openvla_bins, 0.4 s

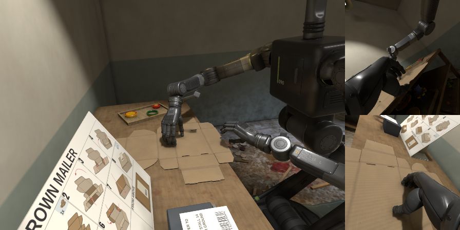R 24 103 938, 19 94 29, -45 35 -82, 72, tips 15 3 125, 21 90 125, 4 89 125, -12 92 122, -27 93 108. L 241 87 909, -52 35 78, 45 89 -9, 32, tips 15 -24 124, 21 -70 125, 4 -70 125, -12 -71 122, -27 -73 109. Base. Camera 1277, -6 -92 -39

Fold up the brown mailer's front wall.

128 132 130 128 128 128 202 128 128 127 128 128 128 127 129 128 128 128 128 128 128 128 108 144 133 128 127 128 84 128 128 128 128 128 128 128 128 128 128 128 128 128 128 128 128 128 128
